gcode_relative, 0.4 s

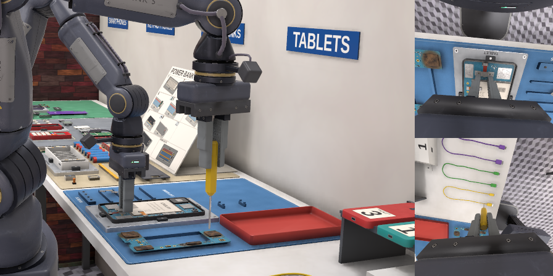R 348 -402 1075, 0 0 -100, -96 -27 0, 15. L 341 17 885, 0 0 -100, -1 100 0, 16. Base. Camera -86 -1355 1301, 40 90 -18, 92 -40 4

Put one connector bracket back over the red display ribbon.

T1 G91 G1 X0.0 Y0.0 Z0.0 A0.0 B0.0 C0.0 S0.0
T2 G91 G1 X-0.2 Y0.5 Z-3.3 A0.0 B0.0 C0.0 S13.3
